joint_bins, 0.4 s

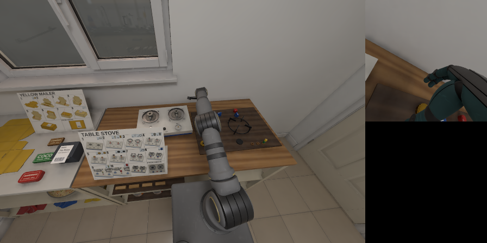R joints -9 62 -25 51 8 33 24, 710 -53 139, 2 -1 -100, 91 -42 2, 72, tips 12 -3 105, 20 81 106, 5 81 106. Torso joints 585. Base. Head -6 49. Camera 18 150 755, 66 -7 -75, -10 -100 0

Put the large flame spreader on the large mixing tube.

128 128 128 128 128 128 128 227 128 128 128 128 128 128 128 128 128 128 129 53 128 128 128
